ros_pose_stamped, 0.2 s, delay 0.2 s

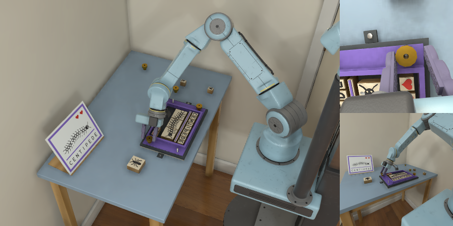R 527 146 49, -5 53 -85, 100 10 0, 35. Base. Camera 35 1140 1331, 27 -64 -72, -92 -39 0
pose: {position: {x: 0.5266, y: 0.1461, z: 0.0486}, orientation: {x: -0.645, y: -0.712, z: -0.186, w: 0.206}}
gripper: {position: 0.0355}
base: {forward: 0.0000, left: 0.0000, turn_left: 0.000}

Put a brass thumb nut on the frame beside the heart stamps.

pose: {position: {x: 0.5242, y: 0.1452, z: 0.0497}, orientation: {x: -0.623, y: -0.739, z: -0.166, w: 0.196}}
